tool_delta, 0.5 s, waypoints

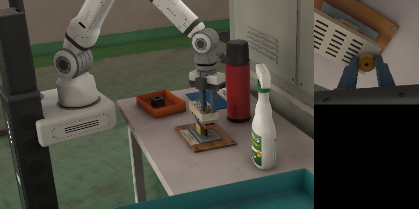R 120 628 1584, 0 100 0, 77 0 -64, 26. Camera 1553, -3 36 93, 100 8 0

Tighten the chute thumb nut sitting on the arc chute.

R500500500500499610492
